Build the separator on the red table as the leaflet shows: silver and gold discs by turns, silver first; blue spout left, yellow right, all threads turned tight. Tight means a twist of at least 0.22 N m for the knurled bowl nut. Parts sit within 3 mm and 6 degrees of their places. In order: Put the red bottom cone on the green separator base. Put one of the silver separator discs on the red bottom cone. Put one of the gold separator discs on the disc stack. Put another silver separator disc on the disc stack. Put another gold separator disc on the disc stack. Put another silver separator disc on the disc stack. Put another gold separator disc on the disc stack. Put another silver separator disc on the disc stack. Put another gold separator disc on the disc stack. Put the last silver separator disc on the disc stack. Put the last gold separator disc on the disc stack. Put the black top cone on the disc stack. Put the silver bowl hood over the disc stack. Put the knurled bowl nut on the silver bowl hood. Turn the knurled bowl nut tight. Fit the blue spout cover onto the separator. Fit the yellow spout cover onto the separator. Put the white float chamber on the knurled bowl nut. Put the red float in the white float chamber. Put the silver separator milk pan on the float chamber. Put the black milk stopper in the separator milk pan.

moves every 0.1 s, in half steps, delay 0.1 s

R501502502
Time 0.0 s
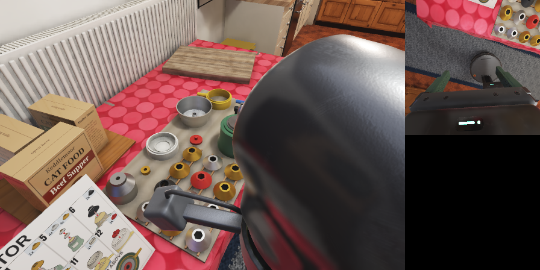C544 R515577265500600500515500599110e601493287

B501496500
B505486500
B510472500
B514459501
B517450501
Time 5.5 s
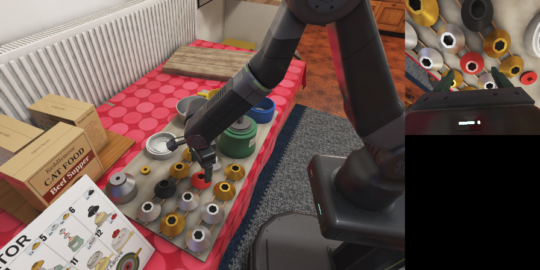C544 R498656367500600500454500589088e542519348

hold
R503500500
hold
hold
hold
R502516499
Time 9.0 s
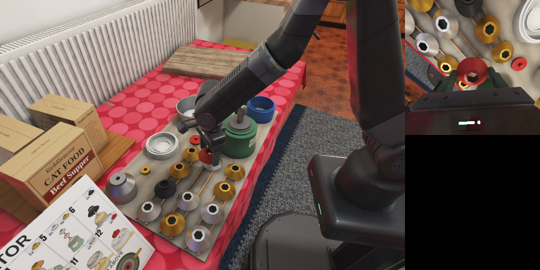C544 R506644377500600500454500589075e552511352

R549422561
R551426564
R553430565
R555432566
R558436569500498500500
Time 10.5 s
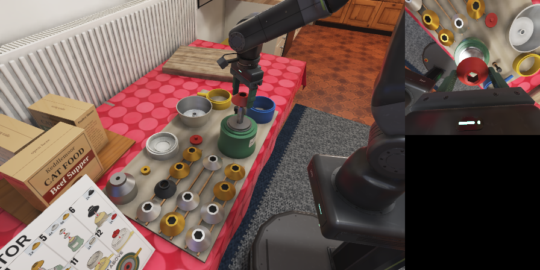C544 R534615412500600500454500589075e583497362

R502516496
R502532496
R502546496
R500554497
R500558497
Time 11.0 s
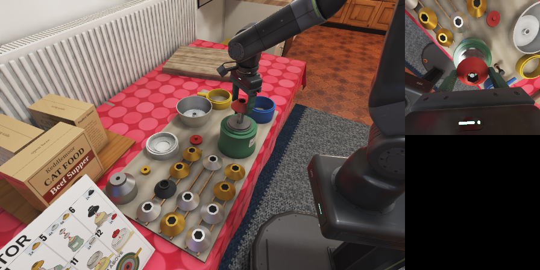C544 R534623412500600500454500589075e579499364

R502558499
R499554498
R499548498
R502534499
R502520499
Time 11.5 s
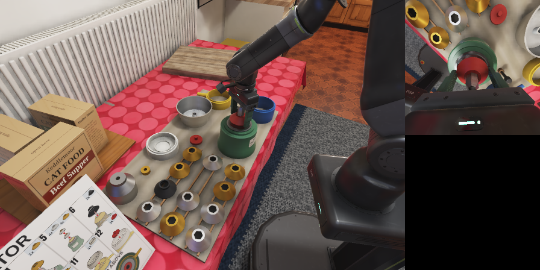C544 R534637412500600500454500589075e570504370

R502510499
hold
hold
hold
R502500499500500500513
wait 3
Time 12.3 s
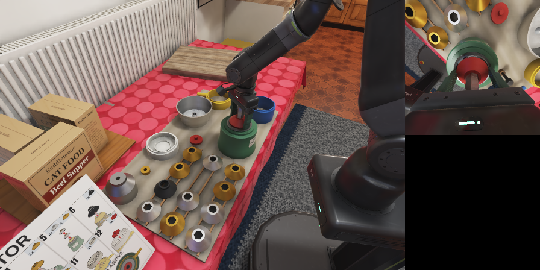C544 R534639412500600500454500589075e568505371

hold
hold
R500494497
R500478497
R498454491
R495430481
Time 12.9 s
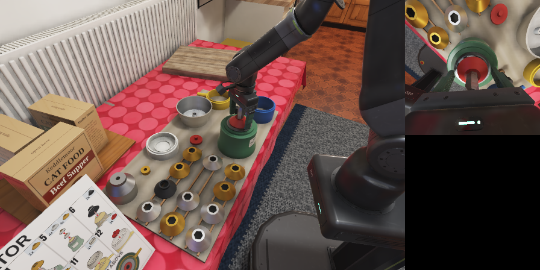C544 R534636412500600500454500589088e570504370

R489426458
R478442431
R470468411
R468494403
R467512401
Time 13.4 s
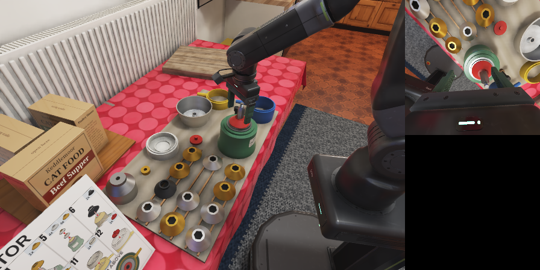C544 R529621398500600500454499589088e580497357

R465524402
R466534404
R468542405
R470548409
R470552411
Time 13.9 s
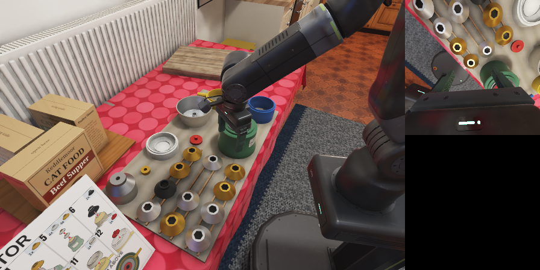C544 R520627372500600501454499589088e574498347

R471556413
R471560416498502501500
R473564419
R474568423
R477570434
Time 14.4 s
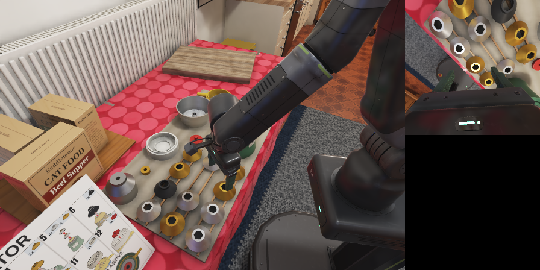C544 R512641348500600501455500589088e560506337

R481568448
R489556468
R496540485
R499524496
R502510499
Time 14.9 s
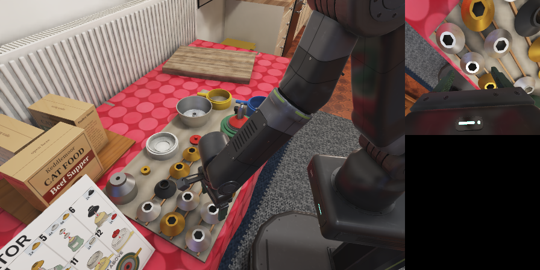C544 R508657336500600500454500589088e547516328

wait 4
R501502502
hold
R501502502
hold
hold
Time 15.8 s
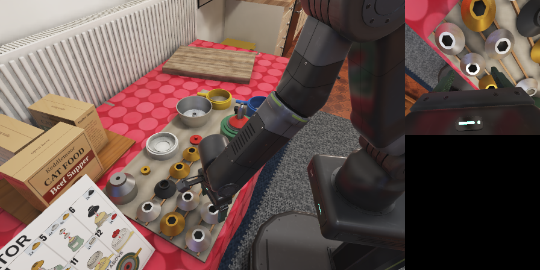C544 R507658336500600500454500589088e546517328

R501518502
R503534503
R501544502
R501544502
R501534502
R503520500
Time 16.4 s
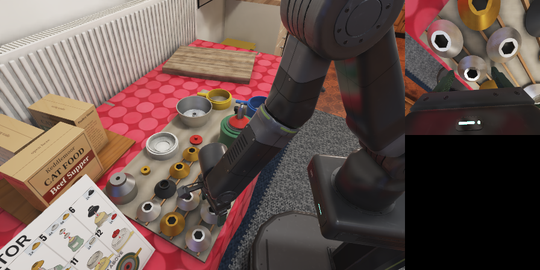C544 R507666337500600500454500589088e539523327

R502510499
R503504500
hold
R501500502500500500479
hold
hold
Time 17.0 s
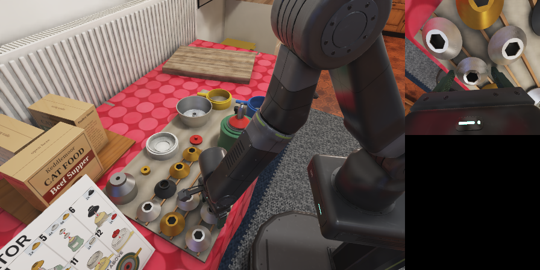C544 R507669337500600500454500589088e538525326

hold
hold
hold
R503502500500500500491
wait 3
R501484502
R504462505
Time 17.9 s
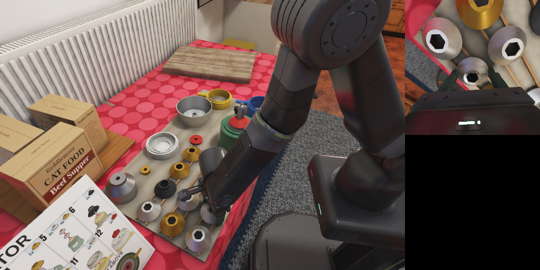C544 R508669337500600500454500589073e538525326

R510438525500502500500
R518422547500504500500
R524420565500504500500
R530424576500504500500
R531430583500506500500
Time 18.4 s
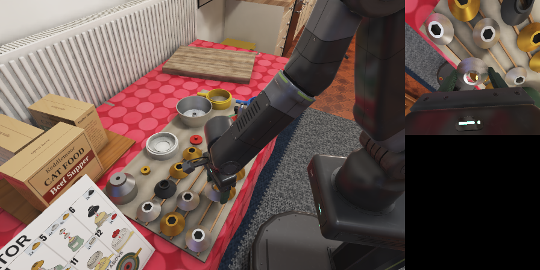C544 R511650348500600500457500590073e551512334

R532434585502506499500
R532438587502504499500
R533440589502504499500
R533442592502506499500
R533442592502506499500
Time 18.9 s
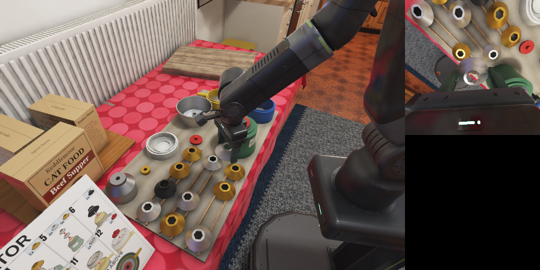C544 R520632371500600499461500592073e568501347

R534446593500506500500
R535450595500506500500
R535452598502504499500
R535456598502504499500
R531468590502504499500
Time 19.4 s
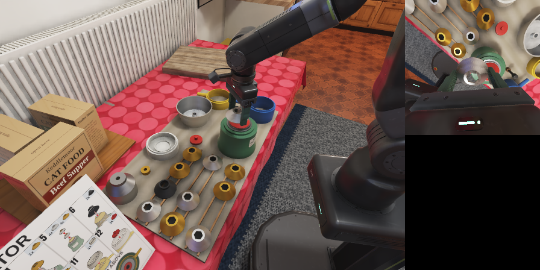C544 R529617397500600499466501594073e581497356

R527484578503504500500
R519502552
R510514525
R502512509502500499500
R501506502
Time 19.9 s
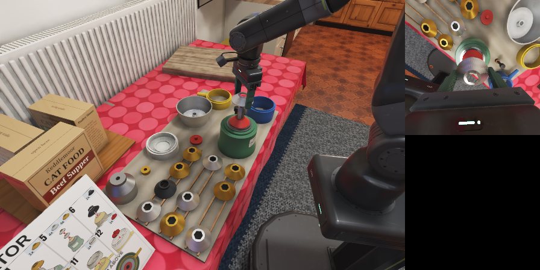C544 R534616412500600500468500595073e583497362

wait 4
R500500497
hold
R500502497
hold
hold
hold
R502516499500502500500
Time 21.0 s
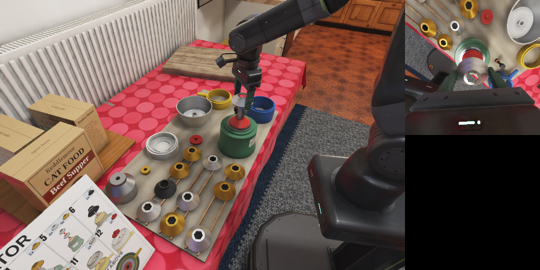C544 R534616412500600500468500595073e583497362

R503532497
R503546497
R502552499
R500556500
R502556499
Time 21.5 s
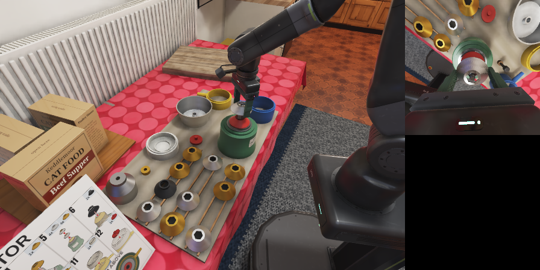C544 R534626412500600500469500595073e577500365

R502552499
R502544499
R502532499
R502520499
R502510499
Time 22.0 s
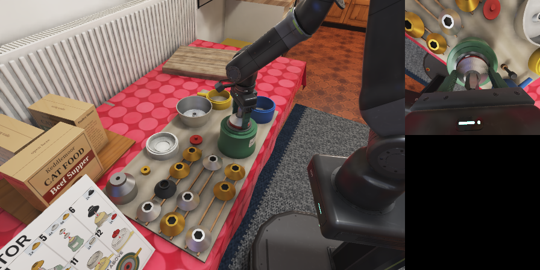C544 R534638412500600500469500595073e569505371

hold
hold
R502502499
hold
hold
hold
R502502499500500500515
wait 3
R500494497
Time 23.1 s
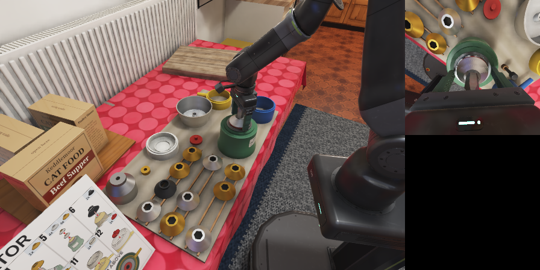C544 R534638412500600500469500595088e569505371

R500480497
R491472495
R467476488500498500500
R440490479500494500500
R416512472500492500500
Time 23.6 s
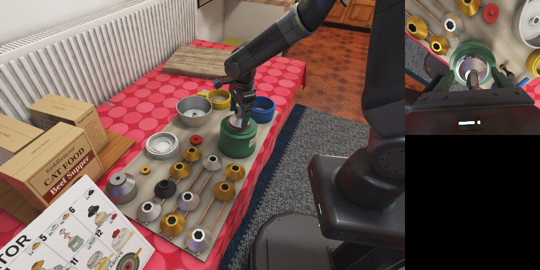C544 R531633411500600500468500595088e570504368

R402530468500490500500
R400544468500490500500
R405552468501490502500
R409558470500492503500
R416560472500492503500
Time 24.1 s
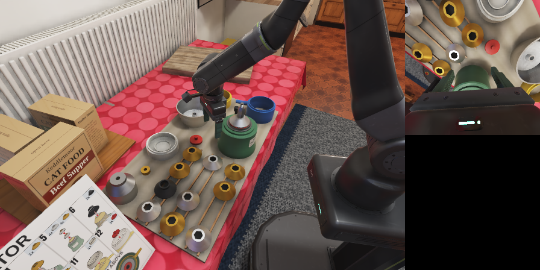C544 R506641403501600500460500592088e553513366

R431562478501492502500
R451558483501494502500
R474544490498496501500
R492528496
hold
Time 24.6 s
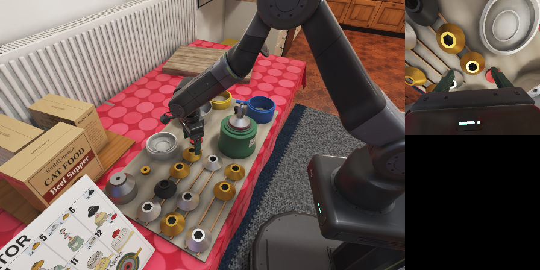C544 R489656397501600500455500589088e538527365

R503504500
hold
hold
hold
R502516499
R504534499
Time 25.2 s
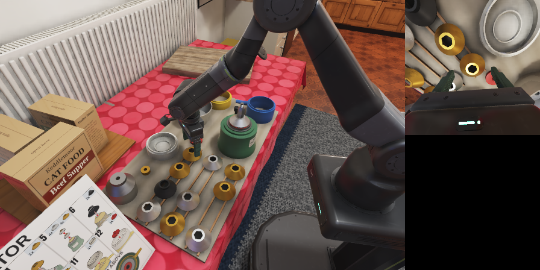C544 R489658397500600500454500589088e537528366

R504544499
R503544500
R502534499
R502522499
R502510499
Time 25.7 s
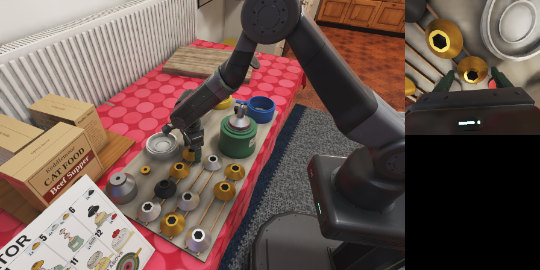C544 R489668397500600500454500589088e532534367

hold
hold
R502500499500500500479
hold
hold
hold
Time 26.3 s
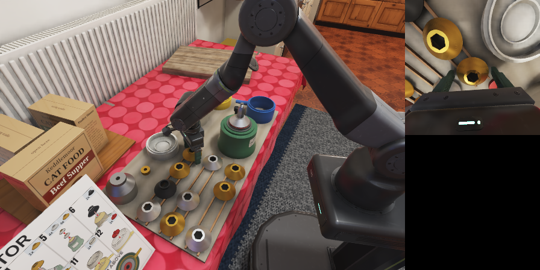C544 R489669397500600500454500589080e532534368

hold
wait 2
R502502499501500502490
hold
R502500499500500500500
hold
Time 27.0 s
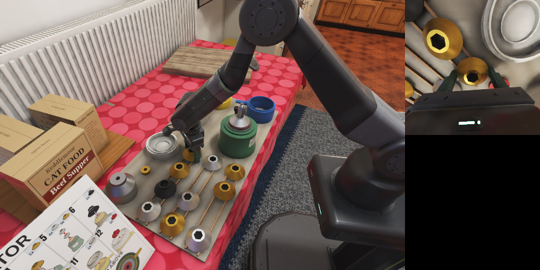C544 R489669397500600500454500589074e532534367

hold
R502484499
R506464501
R519438505
R533418509500502500500
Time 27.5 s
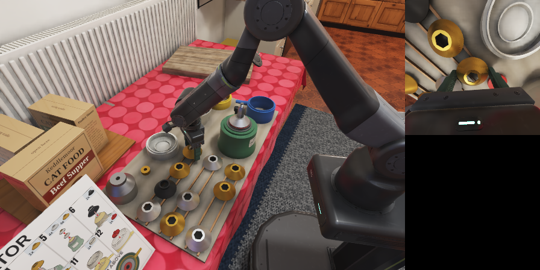C544 R490664398500600500454500589074e534532367

R544408513
R554408516500502500500
R559410516
R562412517500504497500
R563416518500504497500
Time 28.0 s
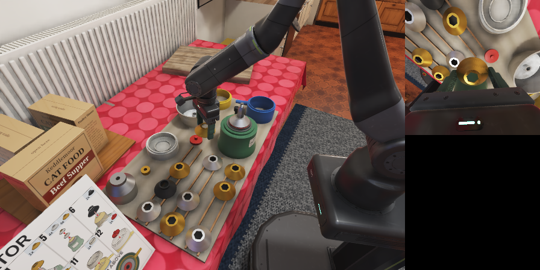C544 R503639402499600500456500590074e552514366

R565418520
R570420520500502500500
R573422521500504500500
R573432521
R573446521
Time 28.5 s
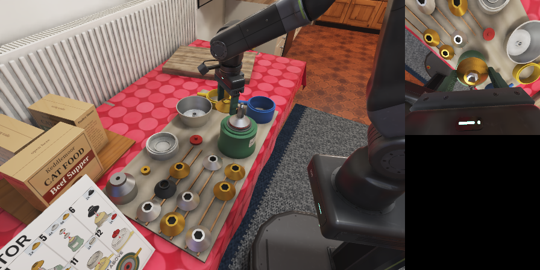C544 R522616408499600500459500591074e574500362

R561478518
R544508513500502497500
R523524507
R510524502
R504516499
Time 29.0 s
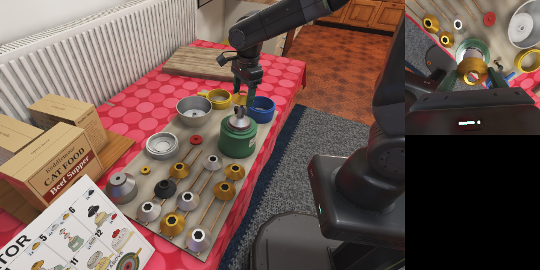C544 R534614412501600500460500592074e584497361

hold
hold
hold
R499514498
R499530498
R502546499
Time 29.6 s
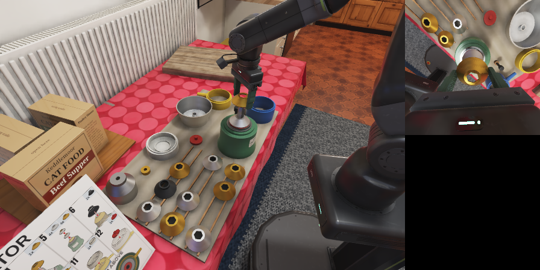C544 R534617412500600500460500592074e582497362

R502554499
R502556499
R502554499
R502550499
R502542499
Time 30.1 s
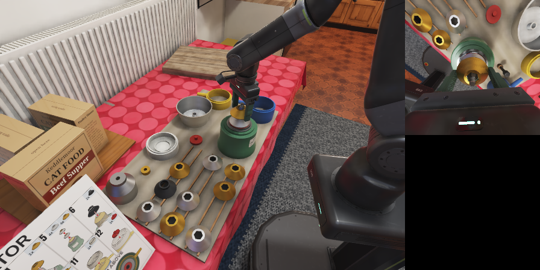C544 R534630412501600500460500592074e574502368

R502530499
R502518499
R502508499
hold
hold
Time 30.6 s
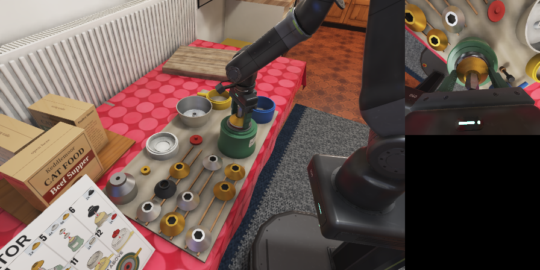C544 R534637412500600500460500592074e569505370

R500502497500500500514
hold
hold
R502502499
hold
hold
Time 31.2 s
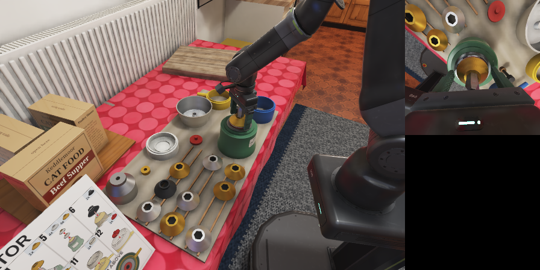C544 R534637412501600500460500592088e569505370

R502492499
R502478499
R494468487
R478464466
R462474443500498500500
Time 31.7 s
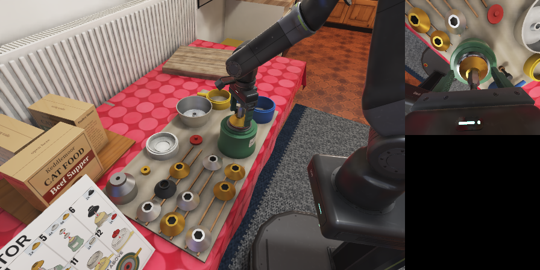C544 R533632410501600500460500592088e572503368

R448492426
R441510417
R438518414498498501500
R440524415
R442528415500498503500
